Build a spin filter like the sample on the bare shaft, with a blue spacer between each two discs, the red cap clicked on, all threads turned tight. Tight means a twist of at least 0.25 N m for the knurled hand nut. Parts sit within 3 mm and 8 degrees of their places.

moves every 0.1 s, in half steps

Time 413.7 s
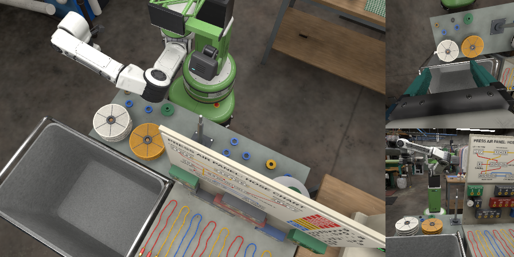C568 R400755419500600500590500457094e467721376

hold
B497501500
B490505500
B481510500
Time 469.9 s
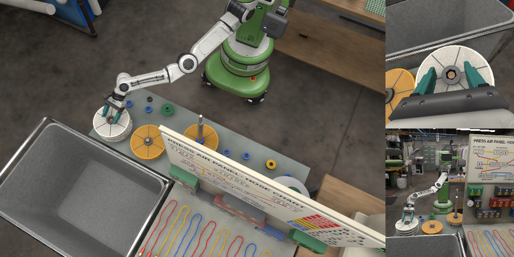C568 R385862404456562434416500555067e491809459

R500514500500500500460
R500506500
R500500500500500500460
R500500500500500500460
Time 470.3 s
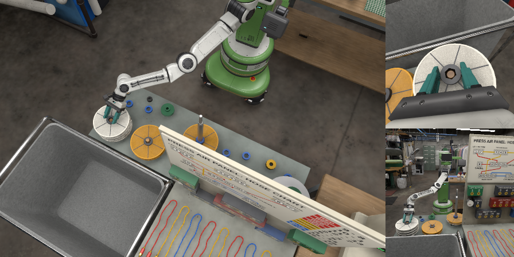C568 R384863404457562434417500555049e490809460

R500500500500500500490
R500500500500500500490
R500500500500500500490
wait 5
R500488500
R503474500
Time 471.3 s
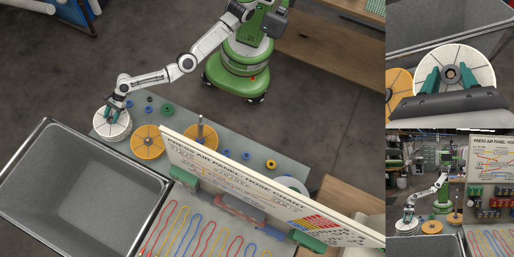C568 R384862404457562434417500555049e490809460

R510448498
R518428497
R538414492
R556412489
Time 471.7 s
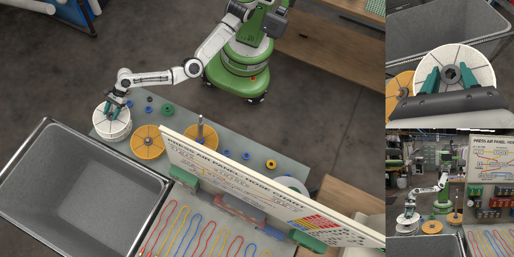C568 R390846403457562434417500555049e497809453

R572418484
R581422483
R585426481
R588428481
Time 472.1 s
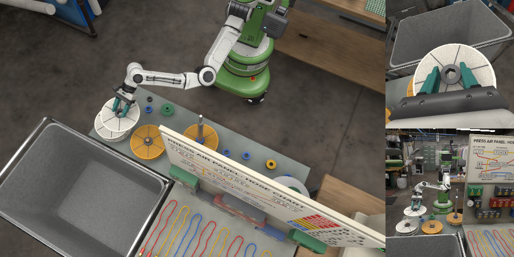C568 R407830399456561434417500555049e513810441

R590432481
R590432481
R590432481
R592432479
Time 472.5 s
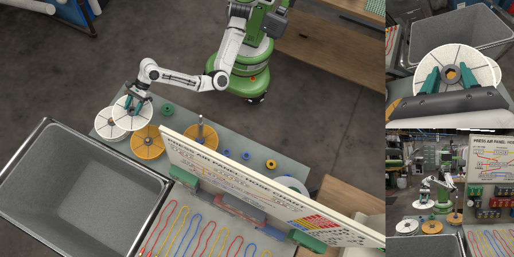C568 R426816395456562434417500555049e528810434

R592432479
R592432479
R593432480
R593434480
